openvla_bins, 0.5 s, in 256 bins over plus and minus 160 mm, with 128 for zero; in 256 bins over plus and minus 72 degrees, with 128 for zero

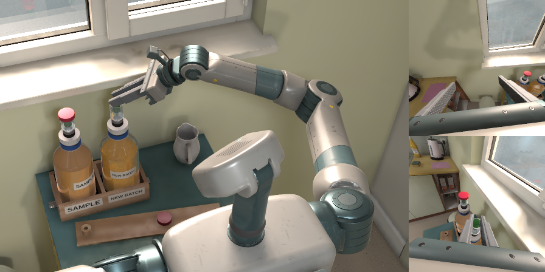R -235 -100 1786, -81 31 50, 15 -71 69, 20. L -556 -17 1337, -45 -10 89, 86 -29 41, 128. Base. Camera 1598, 5 -69 -72

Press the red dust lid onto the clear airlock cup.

127 129 129 128 128 128 65 128 128 128 128 128 128 255 128 128 128
